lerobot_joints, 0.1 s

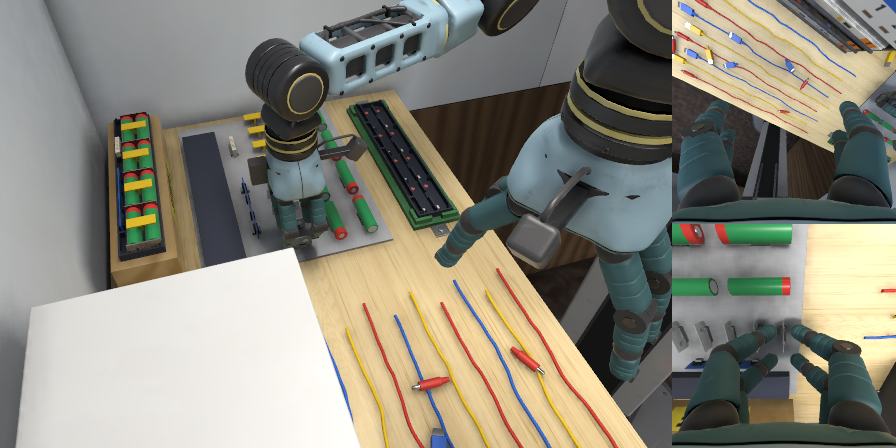R joints 0 22 10 87 21 -90 -70, 396 -406 50, 0 0 -100, 50 87 0, 14, tips 19 -15 131, 19 15 131, -19 15 131, -19 -15 131. L joints 79 -2 -87 71 -101 89 -17, 457 -84 268, 0 0 -100, 0 -100 0, 112, tips 19 66 131, 19 -66 131, -19 -66 131, -19 66 131. Torso joints 862. Base. Camera 716 -43 561, -51 -46 -73, -68 73 0
{"right_j1.pos": -0.4, "right_j2.pos": 21.6, "right_j3.pos": 9.6, "right_j4.pos": 86.9, "right_j5.pos": 21.3, "right_j6.pos": -90.2, "right_j7.pos": -70.3, "right_grip.pos": 12, "right_thumb_x.pos": 18.6, "right_thumb_y.pos": -14.8, "right_thumb_z.pos": 131.1, "right_index_x.pos": 18.6, "right_index_y.pos": 15.1, "right_index_z.pos": 130.7, "right_middle_x.pos": -18.6, "right_middle_y.pos": 15.1, "right_middle_z.pos": 130.7, "right_ring_x.pos": -18.6, "right_ring_y.pos": -15.1, "right_ring_z.pos": 130.7, "left_j1.pos": 79.0, "left_j2.pos": -1.8, "left_j3.pos": -87.5, "left_j4.pos": 71.2, "left_j5.pos": -101.3, "left_j6.pos": 89.1, "left_j7.pos": -17.2, "left_grip.pos": 100, "left_thumb_x.pos": 18.6, "left_thumb_y.pos": 66.1, "left_thumb_z.pos": 131.0, "left_index_x.pos": 18.6, "left_index_y.pos": -66.1, "left_index_z.pos": 131.0, "left_middle_x.pos": -18.6, "left_middle_y.pos": -66.1, "left_middle_z.pos": 131.0, "left_ring_x.pos": -18.6, "left_ring_y.pos": 66.2, "left_ring_z.pos": 131.0, "t1.pos": 862.1, "forward.pos": 0.0, "left.pos": 0.0, "turn_left.pos": 0.0}

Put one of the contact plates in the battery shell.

{"right_j1.pos": -0.2, "right_j2.pos": 21.6, "right_j3.pos": 9.5, "right_j4.pos": 86.2, "right_j5.pos": 21.3, "right_j6.pos": -89.7, "right_j7.pos": -70.5, "right_grip.pos": 13, "right_thumb_x.pos": 18.6, "right_thumb_y.pos": -15.0, "right_thumb_z.pos": 131.2, "right_index_x.pos": 18.6, "right_index_y.pos": 15.5, "right_index_z.pos": 130.8, "right_middle_x.pos": -18.6, "right_middle_y.pos": 15.5, "right_middle_z.pos": 130.8, "right_ring_x.pos": -18.6, "right_ring_y.pos": -15.5, "right_ring_z.pos": 130.8, "left_j1.pos": 79.0, "left_j2.pos": -1.8, "left_j3.pos": -87.5, "left_j4.pos": 71.2, "left_j5.pos": -101.3, "left_j6.pos": 89.1, "left_j7.pos": -17.2, "left_grip.pos": 100, "left_thumb_x.pos": 18.6, "left_thumb_y.pos": 66.1, "left_thumb_z.pos": 131.0, "left_index_x.pos": 18.6, "left_index_y.pos": -66.1, "left_index_z.pos": 131.0, "left_middle_x.pos": -18.6, "left_middle_y.pos": -66.1, "left_middle_z.pos": 131.0, "left_ring_x.pos": -18.6, "left_ring_y.pos": 66.2, "left_ring_z.pos": 131.0, "t1.pos": 862.0, "forward.pos": 0.0, "left.pos": 0.0, "turn_left.pos": 0.0}
